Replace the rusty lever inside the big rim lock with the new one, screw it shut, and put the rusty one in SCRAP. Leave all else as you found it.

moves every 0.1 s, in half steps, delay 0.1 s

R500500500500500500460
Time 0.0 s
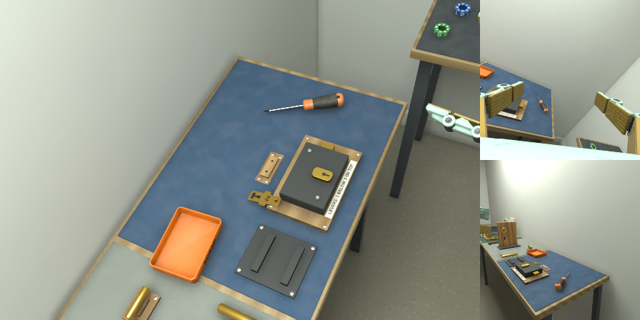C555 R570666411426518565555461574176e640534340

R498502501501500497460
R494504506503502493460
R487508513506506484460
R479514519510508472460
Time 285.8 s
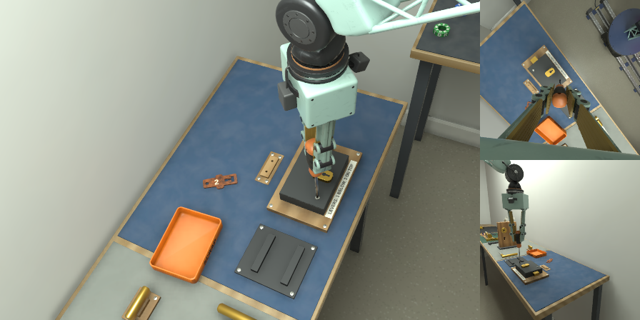C555 R508692386500600500514500401032e590550323

R500504500499586498500
R500504500499586498500
R500504500500586500500
R502504499500586500500
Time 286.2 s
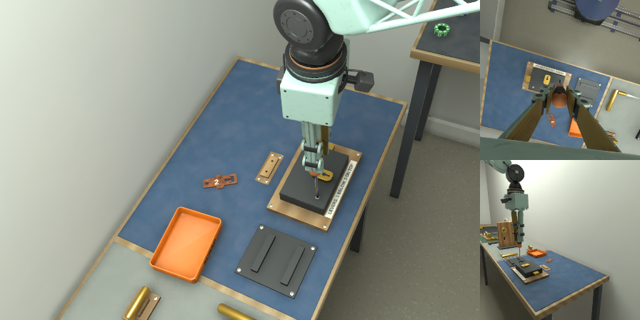C555 R508692386500600500454500411032e590550323

R500504500498586501500
R500504500498586501500
R502504499500588500500
R500504500500586500500
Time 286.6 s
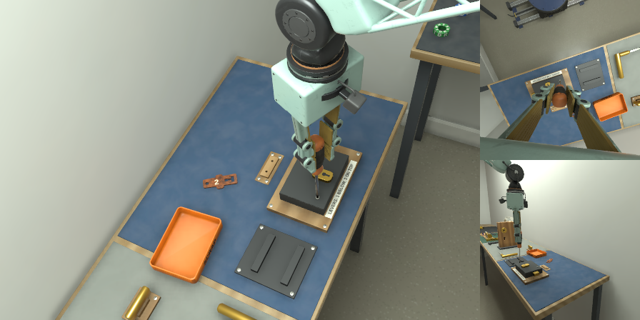C555 R508692386500600500411500454032e590550323

R500504500499586498500
R500504500497586499500
R500504500498588501500
R502504499500588500500
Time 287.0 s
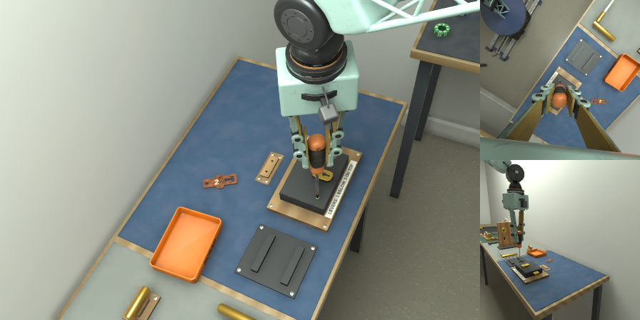C555 R508692386500600500401500514032e590550323

R500504500500586500500
R500504500499586498500
R500504500498586501500
R500504500500586500500
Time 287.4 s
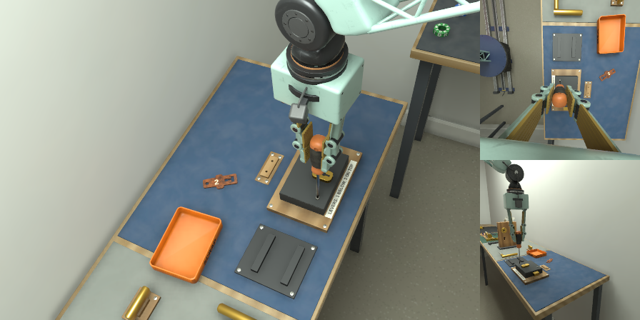C555 R508692386500600500427500568032e590550323

R500504500500586500500
R500504500500586500500
R500504500500586500500
R500504500498586501500
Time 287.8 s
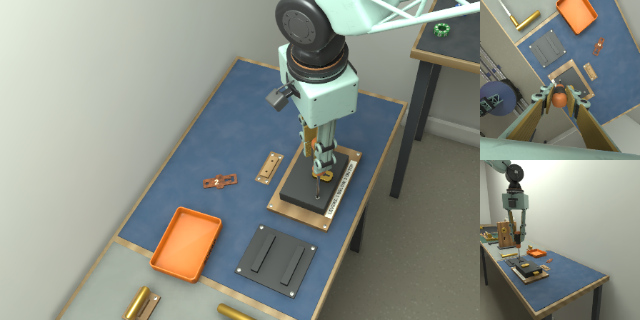C555 R508692386500600500479500598032e590550323

R500504500500586500500
R500504500500586500500
R500504500500574500500
R500504500500544500500
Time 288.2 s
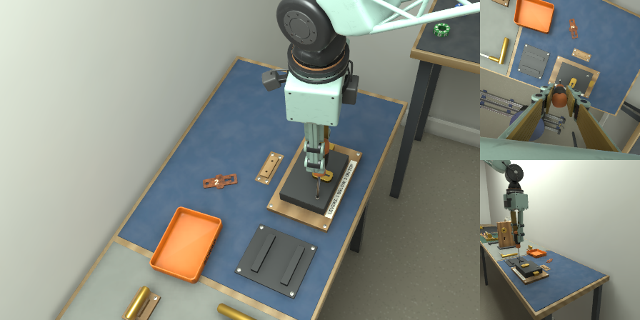C555 R508692386500600501537500593032e590550323

hold
R500504500500502500500
hold
R498500501499494498500
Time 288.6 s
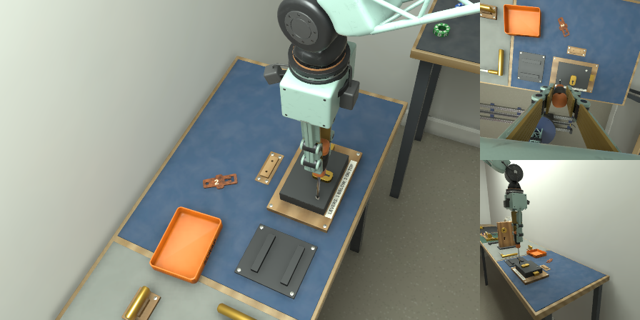C555 R508692386500600500543500590032e590550323

R500492500500480500500
R502488499500460500500
R502488499500438500500
R500496500500424500500
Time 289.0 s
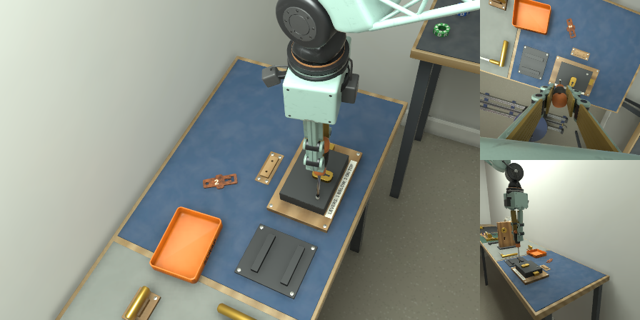C555 R508690386500600500517500599032e591549323

R500500500500420500500
R500500500500418500500
R500500500500416500500
R500500500500414500500
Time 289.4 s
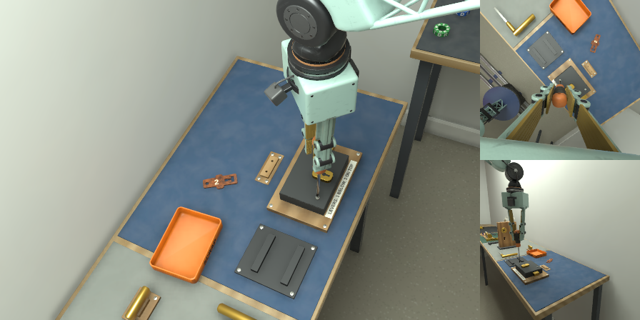C555 R508691386500600500458500591032e591549323

R500500500500414500500
R500500500500414500500
R500500500500414500500
R500500500500412500500
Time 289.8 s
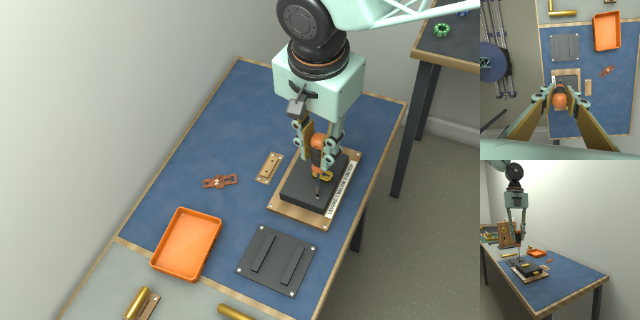C555 R508691386499600500413500550032e591549323

R500500500500412500500
R500500500500414500500
R500500500500414500500
R500500500502414499500
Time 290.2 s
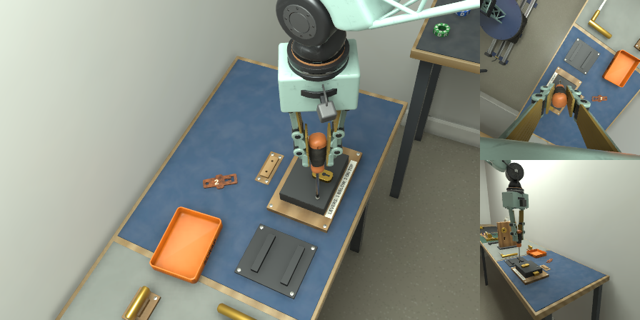C555 R508691385500600499401500489032e591550323

R500500500502412499500
R500500500500412500500
R500500500500414500500
R500500500500414500500
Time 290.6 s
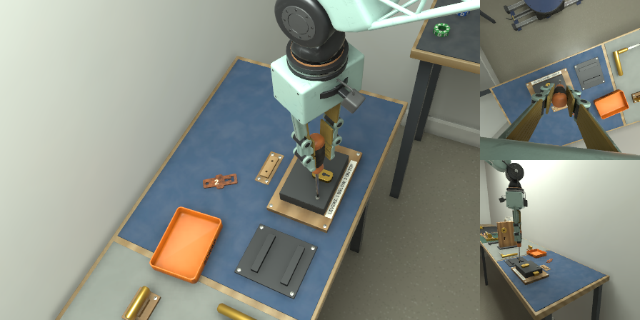C555 R508691386500600500426500432032e591550323

R500498500500414500500
R500500500500422500500
R500508500500454500500
R500514500500494500500
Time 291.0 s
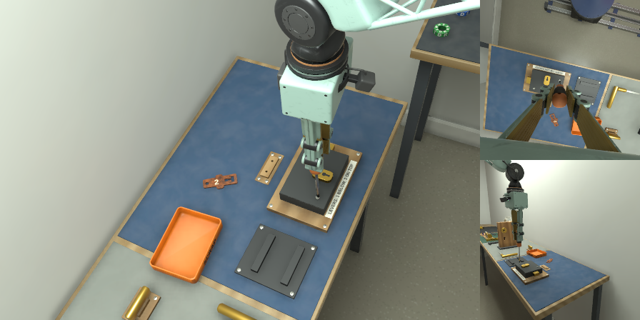C555 R508691386500600500469500405032e590550323

R500510500500538500500
R500504500500568500500
R500504500500582500500
R500504500499586498500
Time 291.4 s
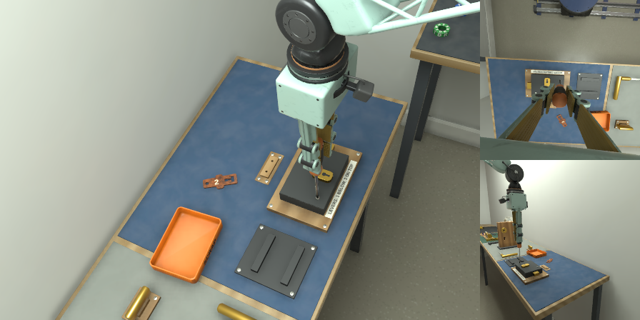C555 R508692386500600500435500424032e590550323

R500504500500586500500
R500504500500586500500
R502504499500588500500
R500504500500588500500
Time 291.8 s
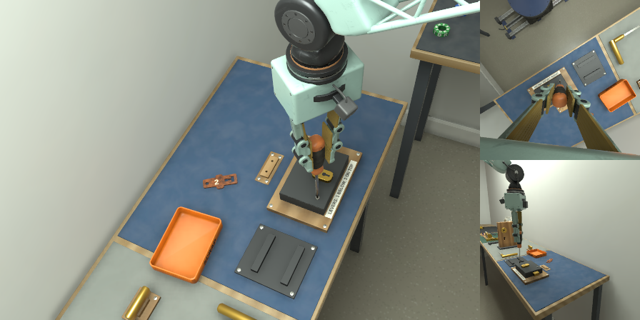C555 R508692386500600500403500475032e590550323

R502504499500588500500
R500504500498586501500
R500504500498588501500
R500504500498584501500
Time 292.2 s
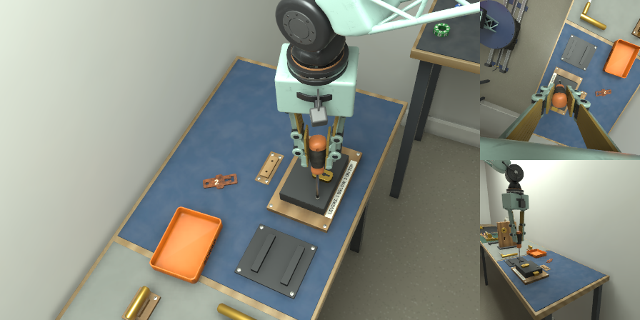C555 R508692386500600500406499534032e590550323

R500504500499562498500
R500504500499538498500
R500504500500520500500
hold
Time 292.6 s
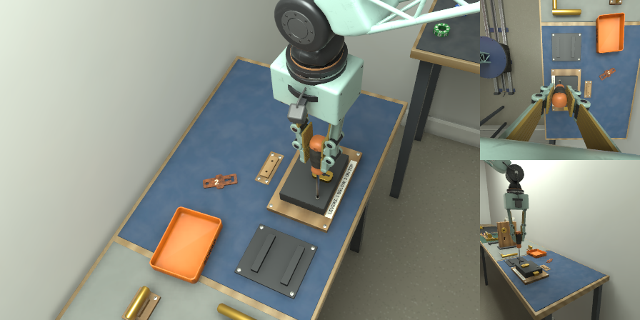C555 R508692386500600500420500560032e590550323

hold
hold
R501498502
R501492502
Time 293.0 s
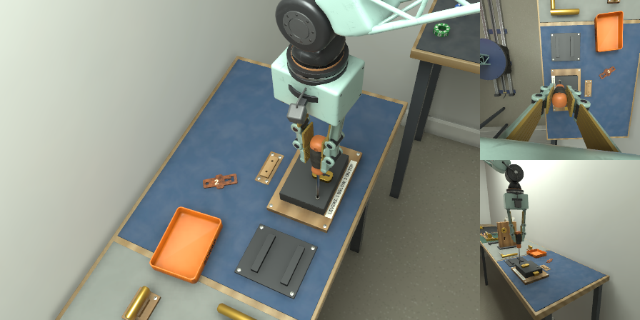C555 R508692385500600500420499560032e590550323

R500480500
R500466500499504498500
R500460500
R500454500500508500500
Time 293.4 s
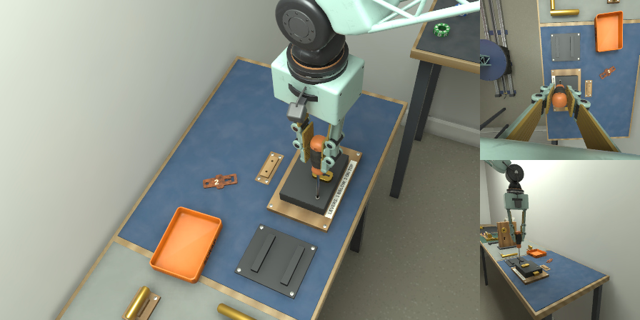C555 R508689386500600500421500561032e591549323

R502476499500532500500
R500504500500554500500
R503504505499544503500
R507498514498520508500
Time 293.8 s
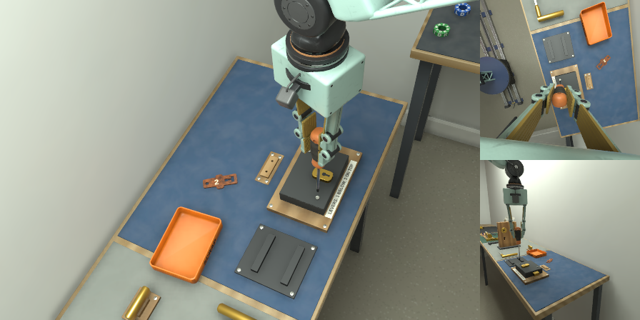C555 R508686386499600500440499580032e592548322

R515500533497510517500
R523504550495512525500
R531510561493516533500
R534518566494518538500
